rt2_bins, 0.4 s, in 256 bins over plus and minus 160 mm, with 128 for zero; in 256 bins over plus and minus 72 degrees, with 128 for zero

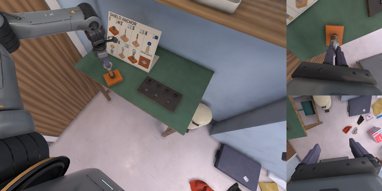R 448 -437 333, 1 1 -100, 1 -100 -1, 94. L 494 490 189, 0 0 -100, -59 -80 0, 12. Base. Head 33 66. Camera 210 32 770, 34 22 -91, 54 -84 0

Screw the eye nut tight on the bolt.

0 128 128 128 128 128 128 0 128 128 128 128 128 74 94 128 128 128 128 128
